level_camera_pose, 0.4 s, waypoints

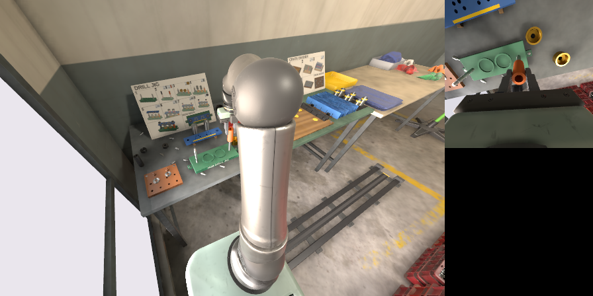R 39 450 546, 1 100 0, 95 -1 30, 27. Base. Head -22 46. Camera 599, 0 72 69, 100 0 0
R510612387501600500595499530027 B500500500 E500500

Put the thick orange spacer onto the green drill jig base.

R510624387501600500595499530014
